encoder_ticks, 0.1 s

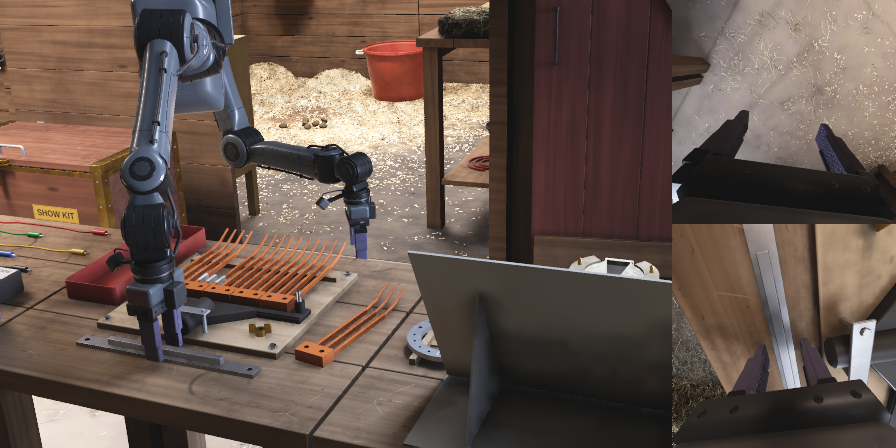R joints 12 111 -108 68 6 42 118, -29 -837 872, 0 0 -100, 51 86 0, 44. L joints 10 -9 -41 80 -5 -94 47, 385 -72 699, 0 0 -100, 0 100 0, 94. Torso joints 397. Base. Camera 143 -2182 1561, 8 93 -35, 99 -11 -6
2189,3306,821,2819,2113,2529,3394,44,2158,1947,1584,2963,1989,983,2580,94,397,0,0,2048

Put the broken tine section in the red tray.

2185,3314,826,2824,2110,2532,3392,44,2158,1946,1584,2963,1989,983,2580,94,397,0,0,2048
